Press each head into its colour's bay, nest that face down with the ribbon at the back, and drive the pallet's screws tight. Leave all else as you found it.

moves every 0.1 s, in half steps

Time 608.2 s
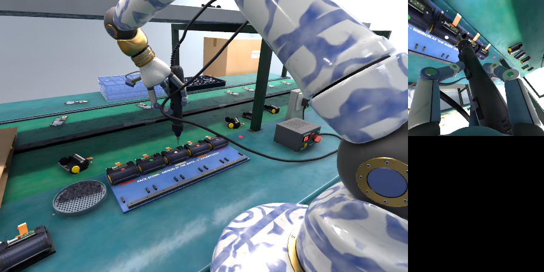C526 R478552409547585523555451568037t500468646i520511648m478510649e508474345

R500508500t500526489i464479474m538481474
R500510500t500528487i462478470m540480470
R500510500
hold
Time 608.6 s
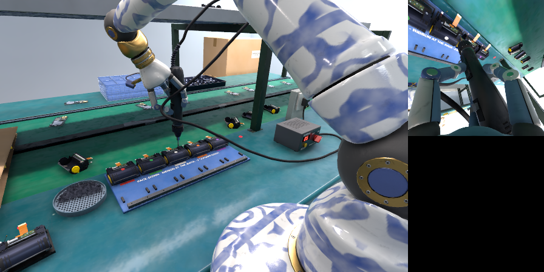C526 R478553409548585523555451568033t500472645i519512648m478509648e507474345

R500508500t500525489
R500508500
hold
R500508500
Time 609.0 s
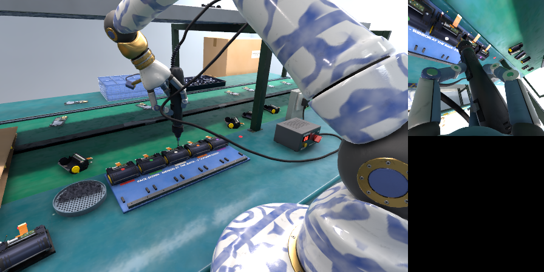C526 R478554409548585523554451568033t500472645i518512648m478509648e507475345

hold
hold
hold
hold
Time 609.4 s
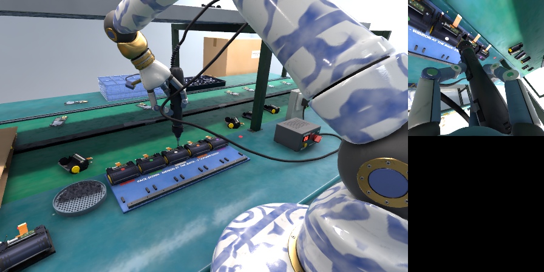C526 R478554409548585523554451568033t500472645i518512648m478509648e507475345

hold
hold
hold
hold
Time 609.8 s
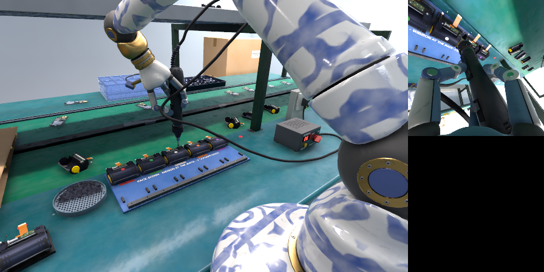C526 R478554409548585523554451568033t500472645i518512648m478509648e507475345

hold
hold
hold
hold
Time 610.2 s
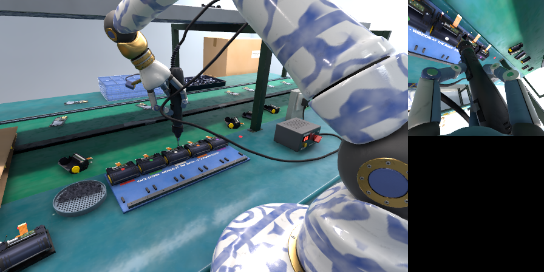C526 R478554409548585523554451568033t500472645i518512648m478509648e507475345

R502504500t500519492i468480478m535483477
R502500500t500513496i474483485m528487484
Rt500510497i478486488m524489487
R500500500t500508498i481488490m521491490
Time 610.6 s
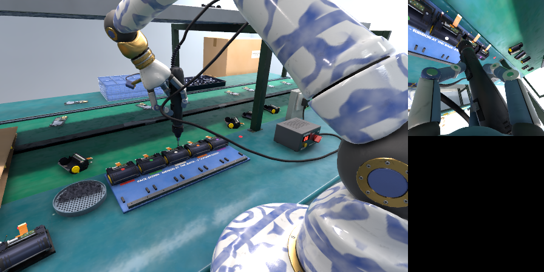C526 R478553409548585523555451568035t500470645i519512648m478510648e507474345

Rt500507498i483489491m519492491e505502508
Rt500506499i485490493m518493493
Rt500505499i486491493m517494493
Rt500505499i486491494m516494494
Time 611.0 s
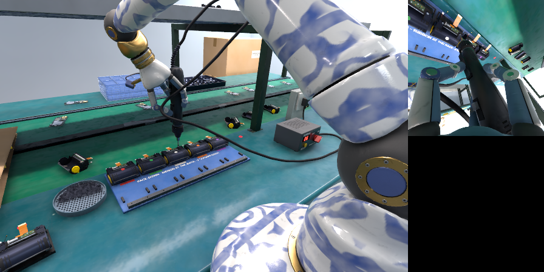C526 R478553409547585523555451568036t500469646i520512648m478510649e508475346

Rt500505499i487491494m515494494
Rt500504499i487492494
Rm514494494
Ri488492494
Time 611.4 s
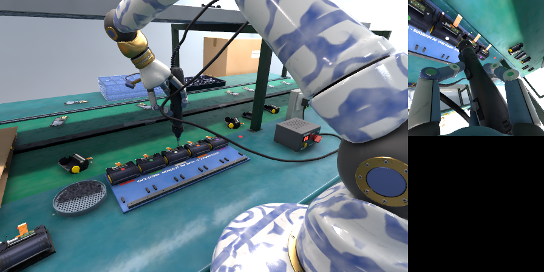C526 R478553409547585523555451568037t500469646i520512648m478510649e508475346

hold
Ri488492495
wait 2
Rt500504500m513495495
hold
R502500500t500504499m514494494
R504484498t500508498i483489492m518492492
R510462493t500509498i482489491m520491491
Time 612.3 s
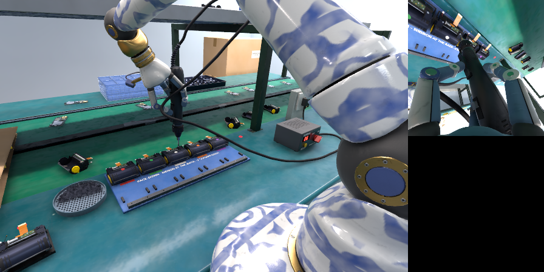C526 R478552409547585523555452568037t500468646i520512648m478510649e508474345

R532460476502502498500
R559476452
R574494439500504496500t500509497
R576500437
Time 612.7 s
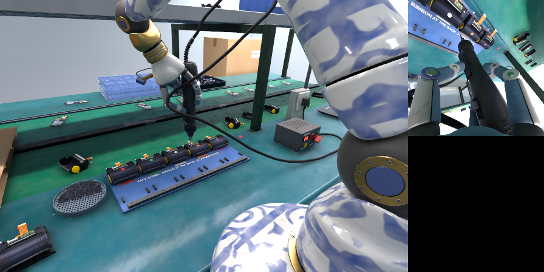C526 R491548399549584522555450567036t500469646i520511648m478510649e516464338

R570508443500504498500
R563514450500504498500
R553518456500504498500
R546520463500504500500
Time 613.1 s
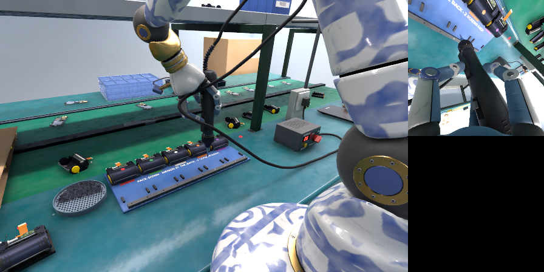C526 R503552389550584522556449565037t500468646i520511648m478510649e523456330

R536516471
R525510480498502500500
R511504489
hold
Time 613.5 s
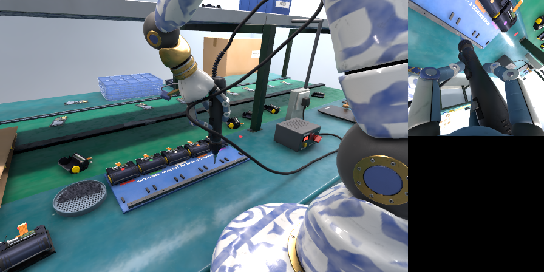C526 R508554386550584521557450565037t500468646i520511648m478510649e526454327

hold
hold
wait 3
R502504494
R501512488
